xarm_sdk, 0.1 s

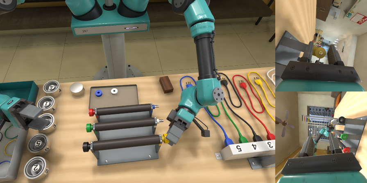R 822 -244 211, 43 90 11, 26 0 -97, 44. L 913 169 129, 74 -66 -15, 19 0 98, 44. Camera 1096 19 714, -56 9 -83, 14 99 2
right.set_servo_cartesian([821.8, -244.0, 210.6, -83.4, -13.5, -27.1])
right.set_gripper_position(397)
left.set_servo_cartesian([913.0, 169.2, 129.1, 98.6, 7.1, 49.3])
left.set_gripper_position(397)

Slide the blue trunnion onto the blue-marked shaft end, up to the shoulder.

right.set_servo_cartesian([822.0, -243.6, 210.6, -83.4, -13.5, -27.0])
left.set_servo_cartesian([913.0, 170.6, 129.1, 98.6, 7.2, 49.4])
